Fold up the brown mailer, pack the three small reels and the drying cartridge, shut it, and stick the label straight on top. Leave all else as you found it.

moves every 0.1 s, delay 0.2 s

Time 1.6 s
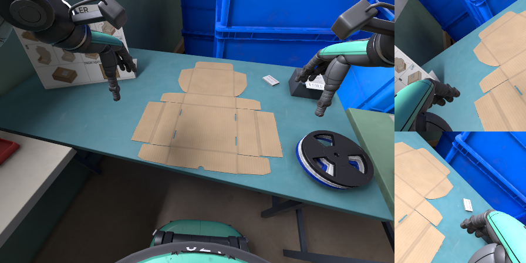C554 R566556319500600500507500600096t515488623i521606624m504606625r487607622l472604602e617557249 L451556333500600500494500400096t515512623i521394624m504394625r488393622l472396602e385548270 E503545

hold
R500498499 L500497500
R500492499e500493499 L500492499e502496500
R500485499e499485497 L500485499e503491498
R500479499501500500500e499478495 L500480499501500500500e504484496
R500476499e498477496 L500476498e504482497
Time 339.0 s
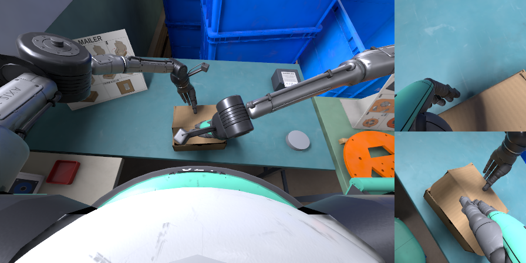C563 R510611293510594466469535588030t555604575i527643597m504654602r482645597l460623585e591528300 L497643357527581448503445416096t516513623i521395625m504393625r488393621l472395602e436546307 E500563

R498520500498502499500
R500520512 Lt499495501
R500521514 Lt499494501
R500521513503500501500 Lt499496501
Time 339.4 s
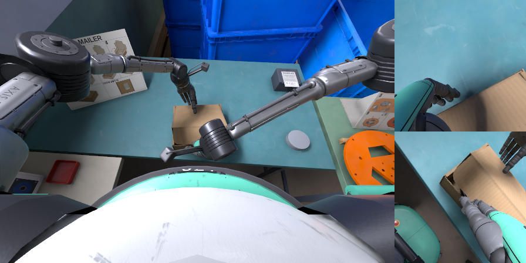C563 R505619281511589456479545587030t555604575i527644597m504654602r482645597l460623585e583537304 L497642357527581448503445416096t515512623i521395625m504393625r488393621l472395602e436546307 E500563

R500520512505500502500e499506499 L500500500501500500500t499498500
R500517513506500502500m500501499 L500501499504500500500
R500515512505500502500 L500502498506500500500
R500515508 L499504497508500500500t500499500
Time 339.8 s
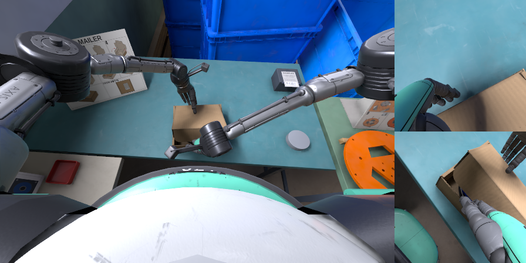C563 R505628287510591460479542588030t555604575i527644597m504653603r482645597l460623585e582540303 L497643357527581448503446416096t514508623i521395625m504393625r488393621l472395602e436546307 E500563

R500514504m500502497 L500505496510500500500t500499500
R499513500 L500507494512500501500e491493500
R499512498m500503496 L500508493514500501500e490497499
R500508495m500504495 L500509492515501500500e488503497
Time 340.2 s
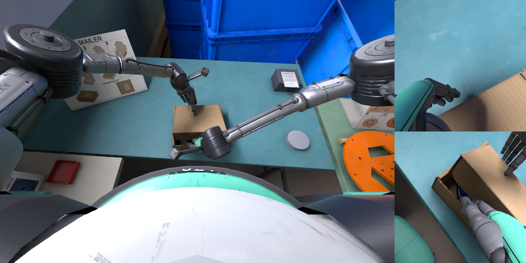C563 R505636290509593463478538590029t555604575i527644597m505651605r483644599l460623585e582544302 L497644357527587458503456410096t515510623i521395625m504393625r488393621l472395602e433543307 E500563

R500503493r500503497 L501509493514501500500e488509495
Rr500503496 L502508494509500500500
hold
R500498502m499505494r499503496 L501504498502500500500
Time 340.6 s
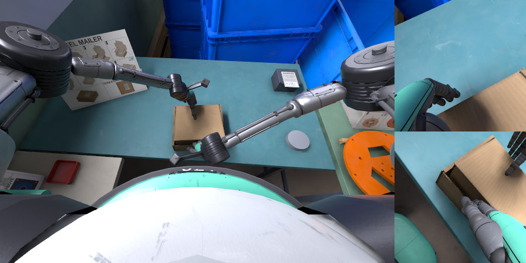C563 R505639288509592463478538590028t555604575i527644597m505650605r483643600l460623585e581547302 L497645356526593473503471404096t516509623i521395625m504393625r488393621l472395602e428543306 E500563

hold
Rm498506493r499504495
Rr499504496 L500504498
Rm498506493
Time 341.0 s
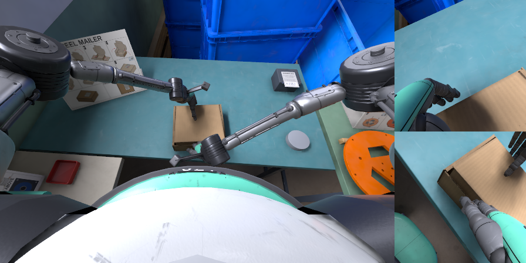C563 R505640287509592463478538590028t555604575i527644597m505650605r483643599l460623585e581547302 L497646355526594478503476403096t515508623i521395625m504393625r488393621l472395602e427544306 E500563

Rm498506493r499504495
Rr499503496
Rm498506493
Rr498504495
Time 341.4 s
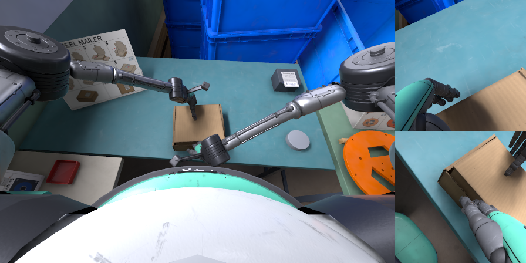C563 R505640287509592462478539590029t555604575i527644597m505651604r483644599l460623585e581547302 L497646356526594478503476403096t515508623i521395625m504393625r488393621l472395602e427544306 E500563

Rm498507493r498504494
Lt500500501
Rm499507492r499504495
R500496501502500500500r500504496 Lt500499500
R500489494504500501500m499505493
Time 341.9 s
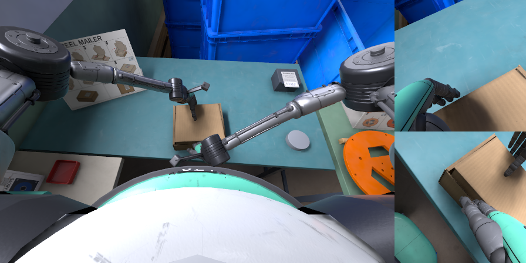C563 R505640287509592463478538590030t555604575i527644597m504653602r481646595l460623585e581547302 L497646355526594478503476403096t516509623i521395625m504393625r488393621l472395602e427544306 E500563

R500480490506500501500r500501499e501495501
R501470497507500501500m500504494r501497504e503486503
R501469509506500501500m501498503r501496505e507482502
R502485522504500501500m501496506e509485500
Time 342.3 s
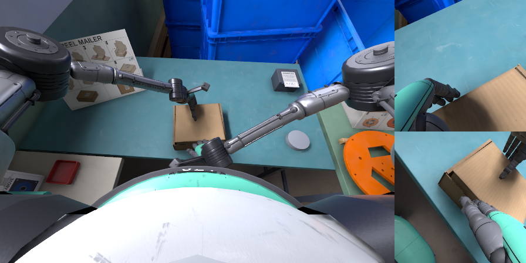C563 R505635285508594467478534591032t555604575i527644597m503658597r481650591l460623585e581546302 L497647355526594478503476403096t516509623i521395625m504393625r488393621l472395602e427544306 E500563

R503504527502500501500m501495506r500498502e507492499
R503517517502500501500m501497504r500499501 L501502500502500500500
R501523502502500501500 L501503499503500500500t499499500
R500525495502500500500 L500502499503500500500
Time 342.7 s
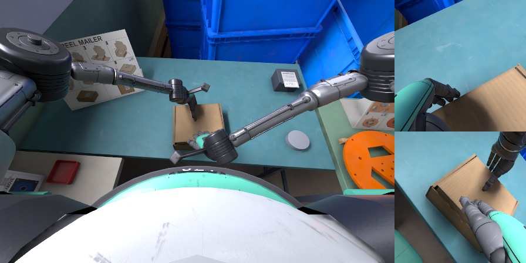C563 R506629293506596473477527593031t555604575i527644597m504655601r482645597l460623585e584540302 L497647355526594478503477403096t516509623i521395625m504393625r488393621l472395602e427544306 E500563

R500524495503500500500 L500502499
R500520496 L500502499502500500500
R500516498501500501500e496508499
R500515499501500501500e497509498
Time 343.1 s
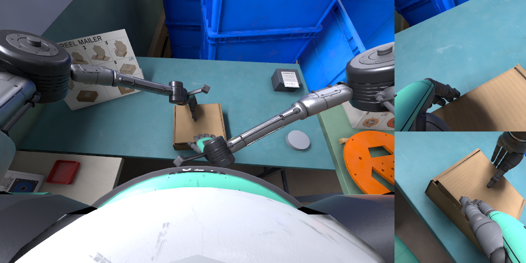C563 R507639293506597476477524594030t555604575i527644597m505654602r482645597l460623585e583547301 L497647355526595481503479402096t516509623i521395625m504393625r488393621l472395602e427545306 E500563

R500514499m500497503e500513495 Lt499500501
R500509499e502510495 Lt500502501
R500503499500500500500m500497502 Lt500504500
Rm500499500
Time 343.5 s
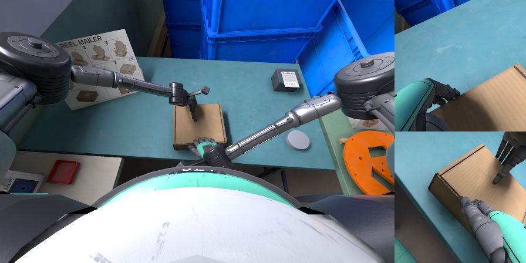C563 R507646292505597478477522595030t555604575i527644597m505654601r482645597l460623585e582552300 L497648355526595482503481402096t515508623i521395625m504393625r488393621l472395602e426546305 E500563

hold
Rm500499501
Rm499500500 L500499500
hold
Rm500500501 L499499500
hold
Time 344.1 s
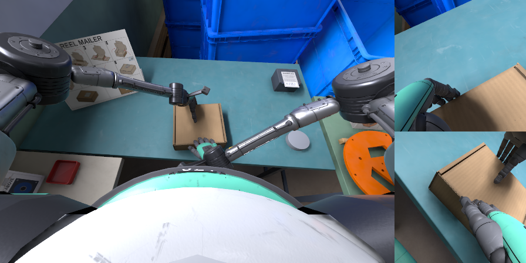C563 R507647292505598479477522595030t555604575i527644597m504654600r482645597l460623585e582553299 L497648355526595482503481402096t515512623i521395625m504393625r488393621l472395602e426546305 E500563

Rm500498502
Rm500497503
Rm500497503
Rm500497503
Rm500497504
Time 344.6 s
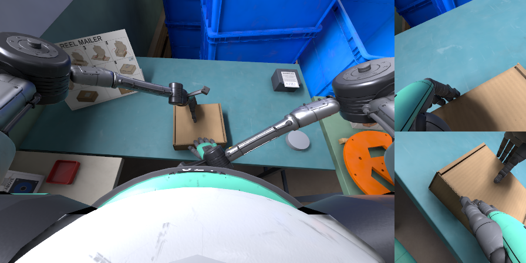C563 R507647292505598479477522595030t555604575i527644597m504654601r482645597l460623585e582553299 L497648355526595482503481402096t515512623i521395625m504393625r488393621l472395602e426546305 E500563

hold
Rm500497504
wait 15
Rm501497504
hold
hold
Rm500498502
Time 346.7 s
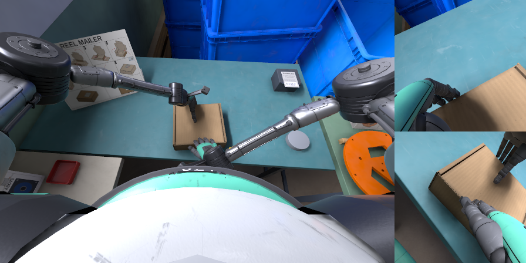C563 R507647292505598479477522595030t555604575i527644597m504654602r482645597l460623585e582553299 L497648355526595482503481402096t515512623i521395625m504393625r488393621l472395602e426546305 E500563

Rm500497503
hold
Rm500497503
hold
Rm500496503
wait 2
Rm500498503
Rm500498502
Rm500498503
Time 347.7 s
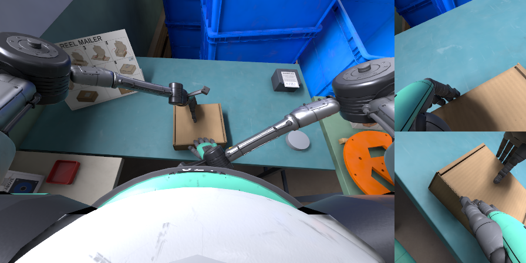C563 R507647292505598479477522595030t555604575i527644597m504653602r482645597l460623585e582553299 L497648355526595482503481402096t515512623i521395625m504393625r488393621l472395602e426546305 E500563

Rm500496504
R502491499m500497504 L500486503
R505475496m500496505 L500465508
R509466498503501500500m500501500e515481500 L496454507501502500500e485468504
R514465502507502501500m500503497e517480498 L491456500503505500500e480467499
R516470510512502502500e520485494 L483464492505509500500
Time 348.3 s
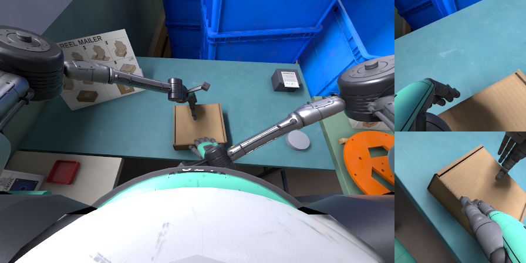C563 R508642291505598479477522595028t555604575i527644597m504650605r482645597l460623585e584551299 L497641356526595482503481402096t515512623i521395625m504393625r488393621l472395602e424542306 E500563

R517477517516502502500e524496487 L475472487508513500500
R516484522518503502500m500501499e526509480 L471478483509516499500
R515488526519503502500e526514476 L471479482509517498500
R516489526519503502500e524513475 L471479483509516498500e457496471
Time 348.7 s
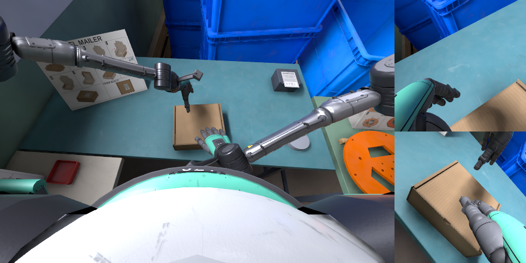C563 R514629295503600495479505598030t555604575i527644597m504653603r482645597l460623585e593545296 L490625354524596487491489401096t515512623i521395625m504393625r488393621l472395602e412530303 E500563

R517488525519503503500e521509477 L471479483509516499500e458499465
R519486523520503503500e521507476 L471480483510516499500e461499463
R520484522520503502500e519503478 L471480483510517499500e465497461
R521481521519504502500e518500479 L470479483509517499500e470493460
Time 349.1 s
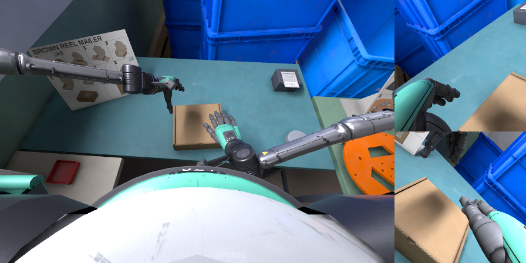C563 R521624307500598522483478596030t555604575i527644597m504654602r482645597l460623585e603550286 L477616347524597496467504406096t515512623i521395625m504393625r488393621l472395602e394527290 E500563

R522479520519504503500e518499477 L470479484509516499500e476487462
R520482516517503503500e515499480 L475483486508514499500e484484471
R515486510512502501500 L483487490506510499500e492483482
R511488508509501501500 L487491493504507499500e496488488
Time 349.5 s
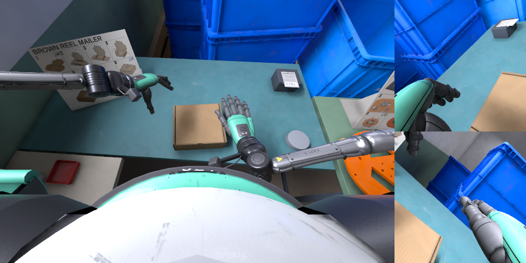C563 R529617316499589545488455589030t555604575i527644597m504654602r482645597l460623585e611550276 L466608341525597504447517417096t515512623i521395625m504393625r488393621l472395602e380524273 E500563

R509488508508501501500 L488492495503506500500e495492487
R509489507508501501500e506499490 L487492495503506500500e493500483
R512484508511502501500e508500485 L485489492505509499500
R516479510514503502500e509498484 L480485488507512499500
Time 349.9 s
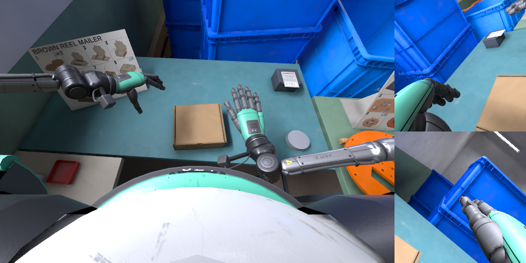C563 R536609321498579561491439579030t555604575i527644597m504654602r482645597l460623585e615548272 L458602337527596510436525427096t515512623i521395625m504393625r488393621l472395602e377519265 E500563

R518476513516503502500 L474481485509515499500
R519479517518503502500 L472480484510516499500
R520481521519503502500 L476483487508513499500
R520482522519503503500 L488491494504507500500
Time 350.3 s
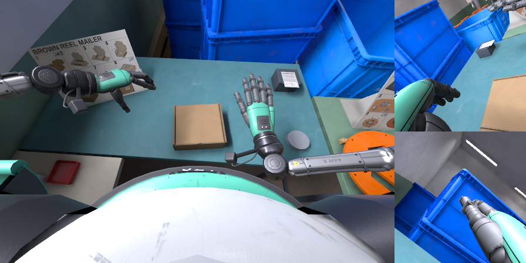C563 R542601326499566575495425566030t555604575i527644597m504654602r482645597l460623585e618547266 L449596333530594515426533442096t515512623i521395625m504393625r488393621l472395602e372527249 E500563

R516486518515502502500 L497498500501503500500
R508493510508501501500
hold
L500500499
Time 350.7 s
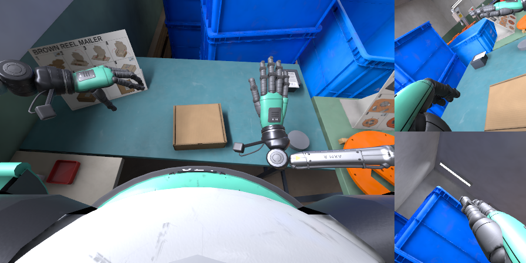C563 R549593334500546589500411546030t555604575i527644597m504654602r482645597l460623585e619547265 L443591329532593519420537454096t515512623i521395625m504393625r488393621l472395602e371530241 E500563

R500500499
hold
hold
hold
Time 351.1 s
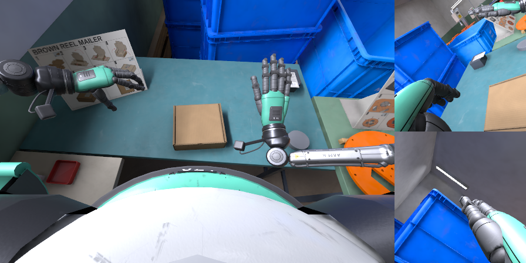C563 R551592336500542591500409542030t555604575i527644597m504654602r482645597l460623585e619547265 L443591329533593518419537454096t515512623i521395625m504393625r488393621l472395602e371530241 E500563

hold
hold
hold
hold
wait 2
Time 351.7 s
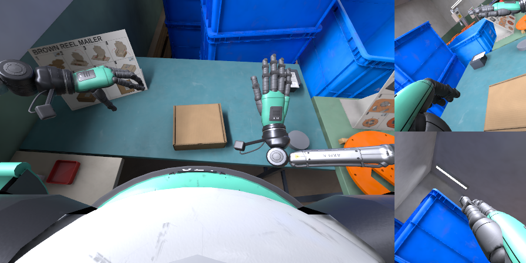C563 R551592336501542591500409542030t555604575i527644597m504654602r482645597l460623585e619547265 L443591329532593518419537454096t515512623i521395625m504393625r488393621l472395602e371530241 E500563

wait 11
Rt506496501i499497503m500498502
Rt521476514i495488512m499468521r501487511l500496504
Rt520446533i491479518m499422519r503442523l503474517
Rt493420545i490472520m501399482r506405498l513433511
Rt448408537i493473516m503423452r507413458l518422479
Rt442432519l513444462
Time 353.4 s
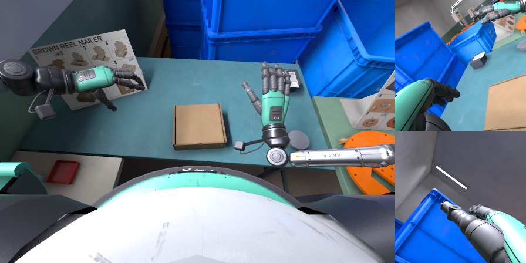C563 R551592336501542591500409542028t577571596i520629611m503599626r484610618l462608597e619547265 L443591329532593518419537454096t515512623i521395625m504393625r488393621l472395602e371530241 E500563

Rt461463503m501494479l508481465
Rt487484497m500500494l504499484
Rt493494498m500500498r500500495
Rl501500497
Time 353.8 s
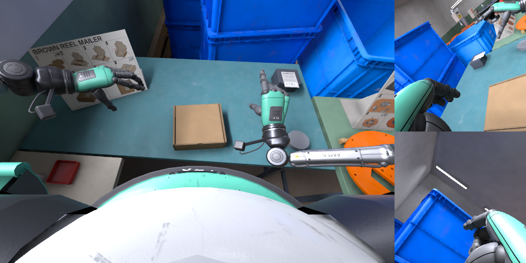C563 R551592336501542591500409542068t521492624i515606623m506543576r490540570l478539564e619547265 L443591329532593518419537454096t515512623i521395625m504393625r488393621l472395602e371530241 E500563

hold
hold
R500501500 L500501500
R500505500e501510494 L500505500e500504501
R500511500e503521487 L500511500e500510501
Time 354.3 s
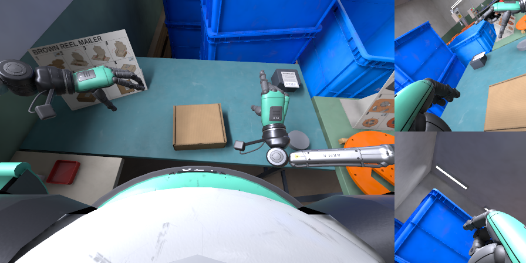C563 R551592336501542591500409542072t515488623i515606624m506543574r490540566l479539560e619547265 L443591329532593518419537454096t515512623i521395625m504393625r488393621l472395602e371530241 E500563

R500519500e503529485 L500519500e500517501
R500523500e502532486 L500523500e500520502
R500523500e501530489 L500523500e500520502
R500520500e501526492 L500521500e500519501
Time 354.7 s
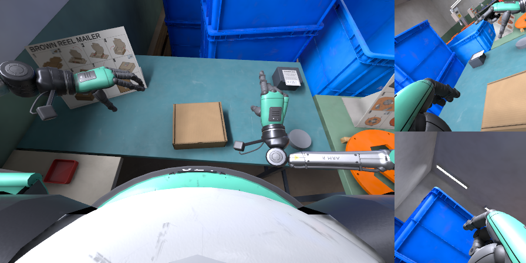C563 R551593335501543590500410543072t515488623i515606624m506543574r490540566l479539560e619550261 L443592329532593518419537454096t515512623i521395625m504393625r488393621l472395602e371529242 E500563

R500518500e501524494 L500519500e500519501
R500519500e501524494 L500519500499500500500e500519501
R500518500e501524495 L500518500e500519501
R500518500e501523495 L500518500e500519500
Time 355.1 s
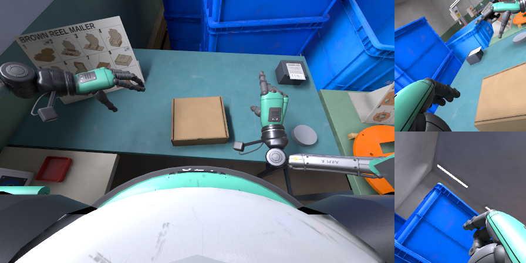C564 R551594334501543590500410543072t515488623i515606624m506543574r490540566l479539560e620553256 L443593328532593518419537454096t515512623i521395625m504393625r488393621l472395602e371528241 E500563

R500519500e501524495 L500519500e500519500
R500520500e501524495 L500519501e500519501
R500520500e501524495 L500520500e500519501
R500519500e501524495 L500519500e500518500
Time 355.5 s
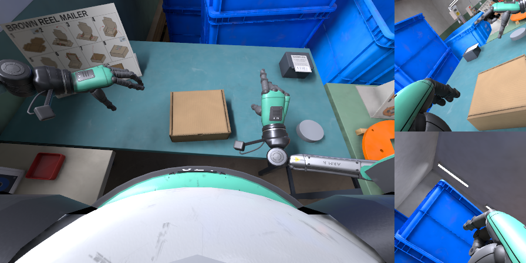C565 R551593333501543590500410543072t515488623i515606624m506543574r490540566l479539560e620554252 L443592327532593518419537454096t515512623i521395625m504393625r488393621l472395602e371528240 E500563

R501519500500501500500e501525494 L500520500e500518500
R501516500e501524494 L500517500e500517500
R500510500e502519493 L500510500e500513498
Re501511493 L500504499501500500500
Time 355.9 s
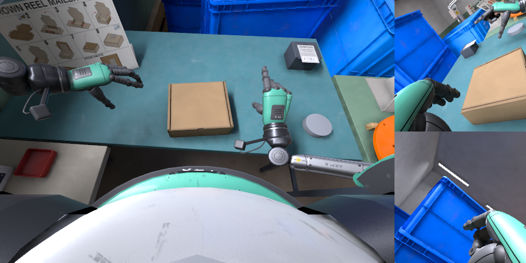C566 R551592331501543590500410543072t515488623i515606624m506543574r490540566l479539560e620555248 L443591324532593517419537454096t515512623i521395625m504393625r488393621l472395602e371526238 E500563

R500500499
hold
L500501500
hold
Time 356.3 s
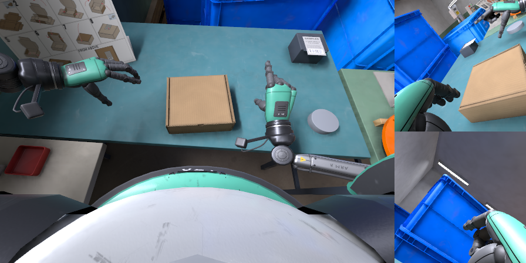C567 R551589329501543590500410543072t515488623i515606624m506543574r490540566l479539560e621555244 L443588323532593518419537454096t515512623i521395625m504393625r488393621l472395602e371524236 E500563

hold
hold
hold
hold
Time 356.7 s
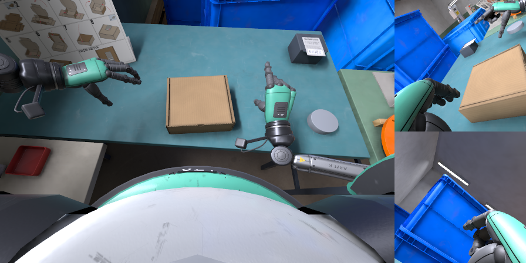C567 R551590329501543590500410543072t515488623i515606624m506543574r490540566l479539560e621555244 L443589323532593518419537454096t515512623i521395625m504393625r488393621l472395602e371524236 E500563

hold
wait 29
B500498500
B500489500
B501476500
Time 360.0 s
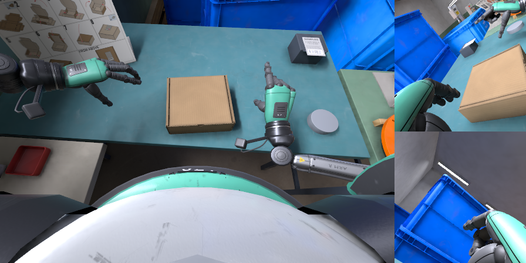C567 R551590329501543590500410543072t515488623i515606624m506543574r490540566l479539560e621556244 L443589323532593518419537454096t515512623i521395625m504393625r488393621l472395602e371524236 E500563

B501463500
B501456500
B501454499
B501459499
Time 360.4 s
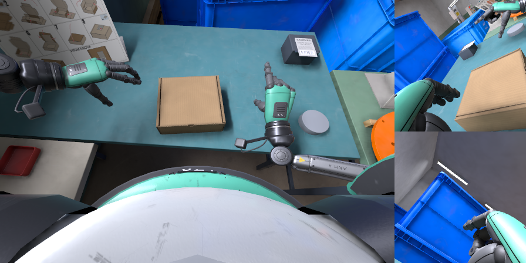C567 R551590329501543590500410543072t515488623i515606624m506543574r490540566l479539560e619556244 L443589323533593518419537454096t515512623i521395625m504393625r488393621l472395602e369524236 E500563

B501468500
B501481500
hold
hold
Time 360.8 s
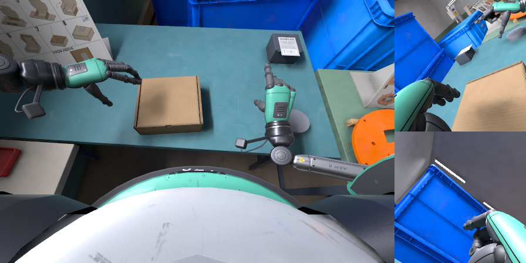C567 R550590329501543590501410543072t515488623i515606624m506543574r490540566l479539560e618555244 L442589323532593518419537454096t515512623i521395625m504393625r488393621l472395602e368524236 E500563

hold
hold
hold
hold
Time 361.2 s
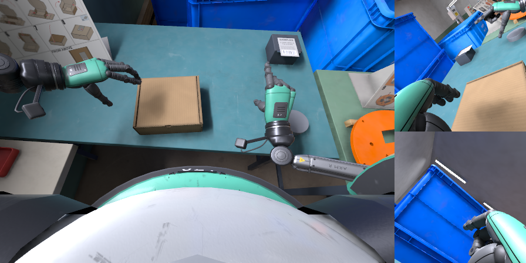C567 R551590329501543590500410543072t515488623i515606624m506543574r490540566l479539560e622556244 L443589323532593518419537454096t515512623i521395625m504393625r488393621l472395602e371524236 E500563

hold
hold
hold
hold
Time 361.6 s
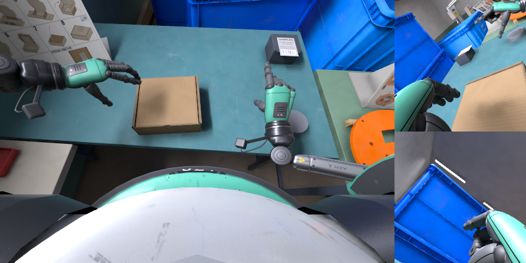C567 R551590329501543590500410543072t515488623i515606624m506543574r490540566l479539560e621556244 L443589323532593518419537454096t515512623i521395625m504393625r488393621l472395602e371524236 E500563

hold
hold
hold
hold
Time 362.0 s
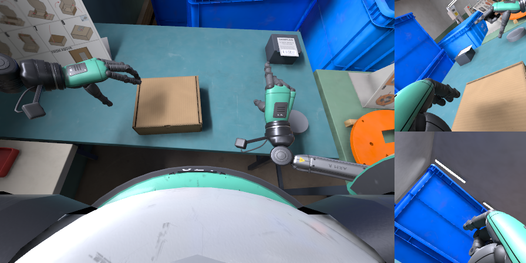C567 R551590329501543590500410543072t515488623i515606624m506543574r490540566l479539560e621556244 L443589323532593518419537454096t515512623i521395625m504393625r488393621l472395602e371524236 E500563

hold
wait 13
R514506514t500504501i500496501
R529512528500501500500t500509502i500491502
R536514534500502500500t500511501i500489501
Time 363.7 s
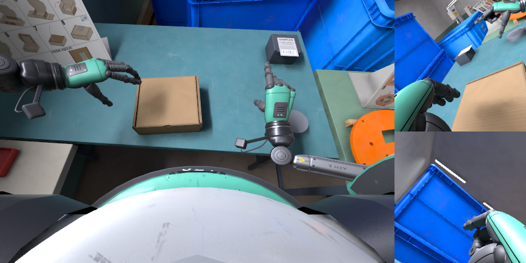C567 R551590329501543590500410543072t515488623i515606624m506543574r490540566l479539560e621556244 L443589323532593518419537454096t515512623i521395625m504393625r488393621l472395602e371524236 E500563

R535515534t500513500i500487500
R535514534500501500500t500511500i500488500
R534514533500502500500t500511500i500487500
R534514533t500513500i500487500
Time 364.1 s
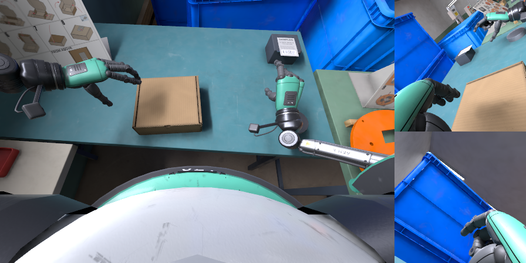C567 R566596344503543590501410543051t516502624i515591625m506543574r490540566l479539560e621553245 L443589323532593518419537454096t515512623i521395625m504393625r488393621l472395602e371524236 E500563

R534514534500502500500t500512500i500488500
R535514534t500511500i500490500
R535514533t500509500i500496500
R535514533500502500500t500498500
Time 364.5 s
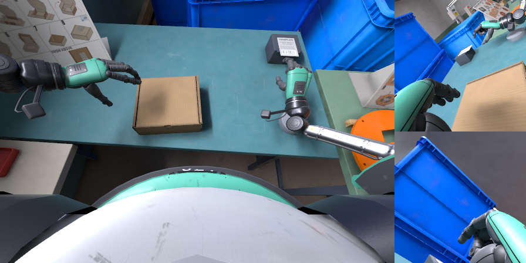C567 R581602359505542591502409542029t515516625i515576625m506543574r490540566l479539560e620556249 L443589323532593518419537454096t515512623i521395625m504393625r488393621l472395602e371524236 E500563

R532513531t500508498i501488498m500500499r500500499l500500498
R519508520t500501500i500498500m500501500r500500501l500500499
Rt500508499i500494499m500500499r499500500
Rt501518496i502486496m500500498r500500498l501501498
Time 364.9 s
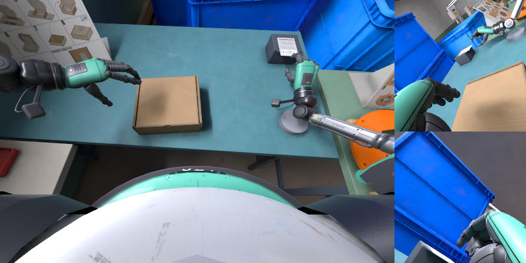C567 R595607371506542591503409542023t515519624i515571625m506543574r490540566l479539560e616560254 L443589323532593518419537454096t515512623i521395625m504393625r488393621l472395602e371524236 E500563

R499500499t500499500i500503500m500500501r500501500l501500501
Rr500500501
Ri498511503
Ri499504501
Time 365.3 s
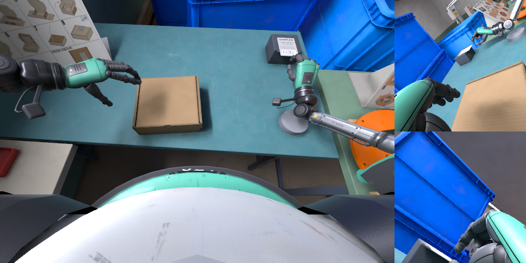C567 R596608373506542590503409542008t516531623i516563624m506544573r490541565l479539559e615561255 L443589323532593518419537454096t515512623i521395625m504393625r488393621l472395602e371524236 E500563

hold
hold
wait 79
R505503510t500502500i500498500e496501509
R509506520t500504500i500496500
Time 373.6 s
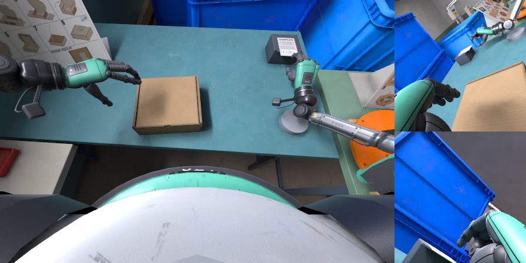C567 R596608373506542590503409542020t515522624i515571625m506544575r490540566l479539560e615561255 L443589323532593518419537454096t515512623i521395625m504393625r488393621l472395602e371524236 E500563

R509505524t500504500i500496500
R507505521t500504500i500496500
R505502518t500503500i500497500
R502501515t500503499i500496499m500500499r500500499
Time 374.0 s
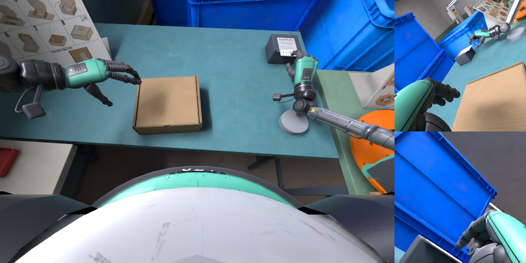C567 R599610379506542591503409542016t515525624i515568625m506544574r490540566l479539560e612563260 L443589323532593518419537454096t515512623i521395625m504393625r488393621l472395602e371524236 E500563

R501500514t501513497i502486496m500500497r500500497l500500498
R501499514t499500500i500499500m499500500r500500499l500501500
R501499509t500507498i501493498m500500499r500500499l500500499
Rt499494502i498507502m500500502r500500501l500500501
